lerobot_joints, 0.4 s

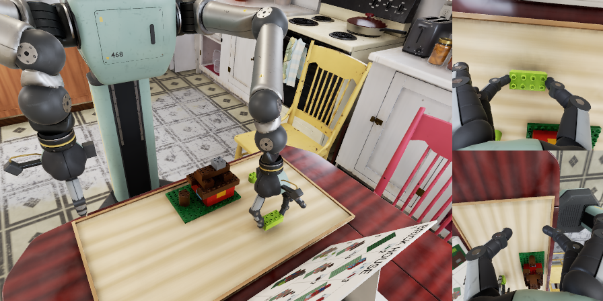R joints 125 44 -128 108 -72 19 -32, 517 -280 929, 0 0 -100, -100 0 0, 52, tips 0 -36 144, 23 102 129, 0 34 146, -23 102 129. L joints 100 14 -126 68 -56 9 -122, 701 146 806, 23 2 -97, 0 -100 -2, 57, tips 0 39 145, 23 -96 135, 0 -36 146, -23 -93 137. Torso joints 659. Base. Camera 1050 -279 1411, -65 47 -60, 55 83 7
{"right_j1.pos": 125.0, "right_j2.pos": 44.2, "right_j3.pos": -127.5, "right_j4.pos": 107.6, "right_j5.pos": -71.7, "right_j6.pos": 19.2, "right_j7.pos": -31.9, "right_grip.pos": 41, "right_thumb_x.pos": 0.0, "right_thumb_y.pos": -36.1, "right_thumb_z.pos": 144.4, "right_index_x.pos": 23.0, "right_index_y.pos": 102.2, "right_index_z.pos": 128.9, "right_middle_x.pos": 0.0, "right_middle_y.pos": 33.7, "right_middle_z.pos": 146.4, "right_ring_x.pos": -23.0, "right_ring_y.pos": 102.4, "right_ring_z.pos": 128.8, "left_j1.pos": 100.4, "left_j2.pos": 14.1, "left_j3.pos": -125.7, "left_j4.pos": 67.8, "left_j5.pos": -55.5, "left_j6.pos": 9.4, "left_j7.pos": -122.4, "left_grip.pos": 45, "left_thumb_x.pos": 0.0, "left_thumb_y.pos": 38.9, "left_thumb_z.pos": 144.7, "left_index_x.pos": 23.0, "left_index_y.pos": -96.0, "left_index_z.pos": 134.7, "left_middle_x.pos": 0.0, "left_middle_y.pos": -35.8, "left_middle_z.pos": 146.0, "left_ring_x.pos": -23.0, "left_ring_y.pos": -92.8, "left_ring_z.pos": 137.1, "t1.pos": 658.7, "forward.pos": 0.0, "left.pos": 0.0, "turn_left.pos": 0.0}

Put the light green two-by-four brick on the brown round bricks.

{"right_j1.pos": 125.0, "right_j2.pos": 44.3, "right_j3.pos": -127.5, "right_j4.pos": 107.6, "right_j5.pos": -71.7, "right_j6.pos": 19.2, "right_j7.pos": -31.9, "right_grip.pos": 42, "right_thumb_x.pos": 0.0, "right_thumb_y.pos": -36.8, "right_thumb_z.pos": 144.6, "right_index_x.pos": 23.0, "right_index_y.pos": 102.1, "right_index_z.pos": 129.2, "right_middle_x.pos": 0.0, "right_middle_y.pos": 33.3, "right_middle_z.pos": 146.3, "right_ring_x.pos": -23.0, "right_ring_y.pos": 101.9, "right_ring_z.pos": 129.0, "left_j1.pos": 106.7, "left_j2.pos": 12.4, "left_j3.pos": -117.8, "left_j4.pos": 73.3, "left_j5.pos": -70.2, "left_j6.pos": 8.6, "left_j7.pos": -96.8, "left_grip.pos": 34, "left_thumb_x.pos": 0.0, "left_thumb_y.pos": 16.9, "left_thumb_z.pos": 139.7, "left_index_x.pos": 23.0, "left_index_y.pos": -89.0, "left_index_z.pos": 139.7, "left_middle_x.pos": 0.0, "left_middle_y.pos": -3.9, "left_middle_z.pos": 137.1, "left_ring_x.pos": -23.0, "left_ring_y.pos": -83.9, "left_ring_z.pos": 142.8, "t1.pos": 658.7, "forward.pos": 0.0, "left.pos": 0.1, "turn_left.pos": 0.0}
